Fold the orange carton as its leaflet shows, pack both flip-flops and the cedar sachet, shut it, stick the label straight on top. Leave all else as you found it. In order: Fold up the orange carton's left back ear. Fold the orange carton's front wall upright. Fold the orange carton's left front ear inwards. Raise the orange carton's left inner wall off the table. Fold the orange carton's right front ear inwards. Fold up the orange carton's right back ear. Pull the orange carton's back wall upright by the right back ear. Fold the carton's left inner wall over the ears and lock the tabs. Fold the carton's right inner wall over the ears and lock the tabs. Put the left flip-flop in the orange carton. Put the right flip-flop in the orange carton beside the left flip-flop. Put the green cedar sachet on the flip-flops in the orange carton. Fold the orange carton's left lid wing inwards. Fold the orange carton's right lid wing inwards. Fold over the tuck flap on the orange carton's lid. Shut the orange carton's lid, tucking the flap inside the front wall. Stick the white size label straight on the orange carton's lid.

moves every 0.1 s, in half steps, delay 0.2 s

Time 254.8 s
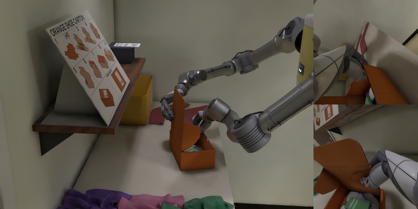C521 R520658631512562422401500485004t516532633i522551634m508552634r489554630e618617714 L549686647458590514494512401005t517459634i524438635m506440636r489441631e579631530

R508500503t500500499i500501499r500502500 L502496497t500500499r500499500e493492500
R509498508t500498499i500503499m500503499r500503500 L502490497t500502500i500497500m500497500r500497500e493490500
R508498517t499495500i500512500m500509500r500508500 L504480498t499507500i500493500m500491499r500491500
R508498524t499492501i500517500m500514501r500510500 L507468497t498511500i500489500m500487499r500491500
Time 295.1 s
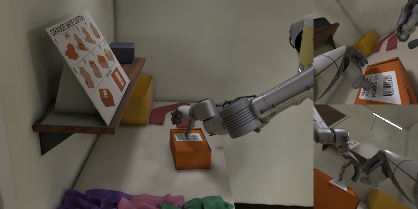C521 R567662643407535485466406494014t516536635i525566636m507566635r489543571e693637694 L532671631481593533546538419060t512491634i525415635m506416635r489415631e564609511

R522464592503484485500e493378592 L505508496
R521466579503486488500e487384576 L508496496
R512480549503492492500e487428544 L517488500
R505492518e495476514 L529482500
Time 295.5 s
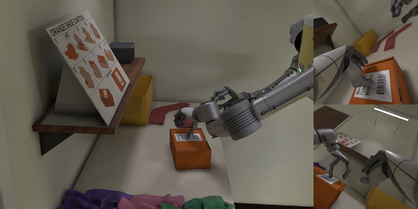C521 R572655664415547474455411487014t516536635i525566636m507566635r489543571e694612716 L535673632481593533545538419052t513483634i525415635m506416635r489415631e565611511

Re500502500 L543486500
L548494501
L535506502
L517514500
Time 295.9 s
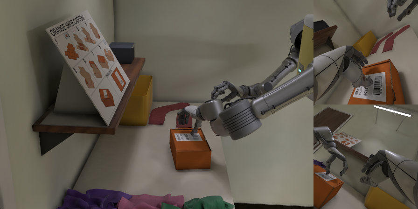C521 R574652671418550472453413484014t516536635i525566636m507566635r489543571e693602722 L540671632481593533546538419052t513483634i525415635m506416635r489415631e565611510

L506518499
L504514498
L504508498
hold
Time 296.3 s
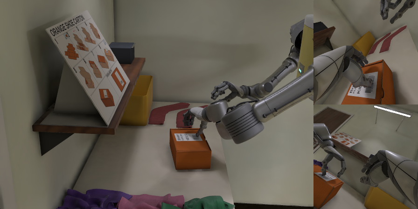C521 R574653671418550472453413484014t516536635i525566636m507566635r489543571e693603722 L545673632481593533545538419052t513483634i525415635m506416635r489415631e566614510

hold
hold
L502492501
L503478499t500503500
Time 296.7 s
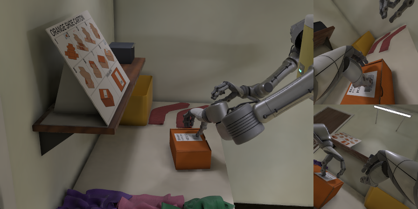C521 R574653670418550472453413484014t516536635i525566636m507566635r489543571e693603722 L545674632481593532545538419050t513481634i525415635m506416635r489415631e566614510

L501464498e485472497
L503456492t500500499
L504458473t500499500
L507462454
